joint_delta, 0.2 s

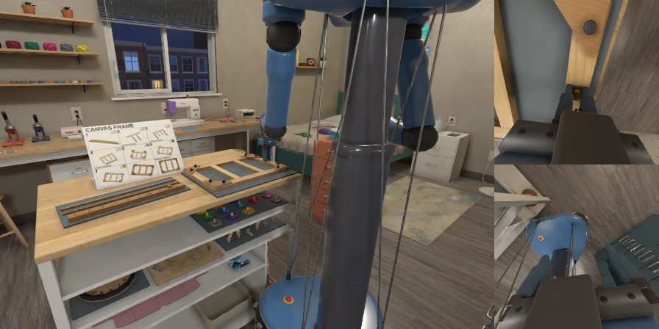R joints -4 -32 138 0 -107 4, 236 -205 114, 0 0 -100, 0 -100 0, 94. L joints -5 16 79 0 -95 34, 536 176 39, 0 0 -100, 49 -87 0, 16. Torso joints 747. Base. Camera -859 448 472, 94 -11 -31, -12 -99 -1

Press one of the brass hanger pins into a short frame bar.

R500499499500501500500 L502499505500495498484 B500500500
